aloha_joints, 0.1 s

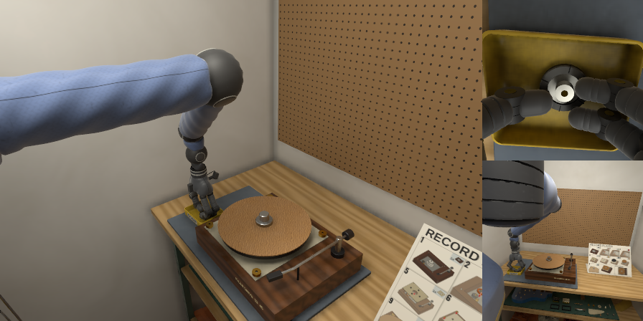R joints 91 17 -126 85 -54 4 -99, 799 -69 29, 0 1 -100, -21 -98 -1, 17, tips 0 -21 159, 15 20 160, -15 18 160. Torso joints 898. Base. Camera 121 -862 796, 67 58 -47, 63 -77 -5
[1.592, 0.301, -2.203, 1.491, -0.939, 0.065, -1.730, 0.11, 0.000, -0.021, 0.159, 0.015, 0.020, 0.160, -0.015, 0.018, 0.160, 0.898, 0.000, 0.000, 0.000]

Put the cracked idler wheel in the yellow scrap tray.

[1.597, 0.303, -2.201, 1.496, -0.943, 0.067, -1.728, 0.11, 0.000, -0.021, 0.159, 0.015, 0.020, 0.160, -0.015, 0.018, 0.160, 0.898, 0.000, 0.000, 0.000]
